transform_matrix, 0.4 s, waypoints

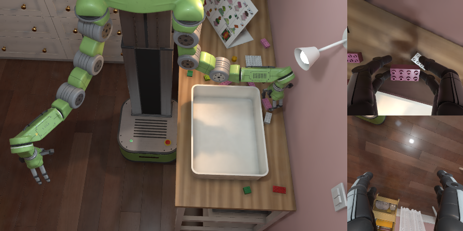R 587 -436 158, 0 0 -100, 94 35 0, 126, tips 18 -74 147, 18 74 147, -18 74 147, -18 -74 147. L 142 674 89, 0 0 -100, 93 36 0, 53, tips 18 35 147, 18 -34 146, -18 -37 147, -18 37 146. Base. Camera 1098 151 1648, -48 0 -88, -4 100 3
right matrix: -0.349 0.937 0.002 0.587 0.937 0.349 0.000 -0.436 0.000 0.002 -1.000 0.158; gripper: 0.126; thumb: 0.018 -0.074 0.147; index: 0.018 0.074 0.147; middle: -0.018 0.074 0.147; ring: -0.018 -0.074 0.147
left matrix: -0.363 0.932 -0.002 0.142 0.932 0.363 0.001 0.674 0.001 -0.001 -1.000 0.089; gripper: 0.053; thumb: 0.018 0.035 0.147; index: 0.018 -0.034 0.146; middle: -0.018 -0.037 0.147; ring: -0.018 0.037 0.146
base: 0.000 0.000 0.000

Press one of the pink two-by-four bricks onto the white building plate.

right matrix: -0.349 0.937 0.002 0.587 0.937 0.349 0.001 -0.436 0.000 0.002 -1.000 0.158
left matrix: -0.648 0.762 -0.007 0.062 0.762 0.648 0.000 0.674 0.005 -0.005 -1.000 0.075; index: 0.018 -0.035 0.146; middle: -0.018 -0.018 0.143; ring: -0.018 0.018 0.143
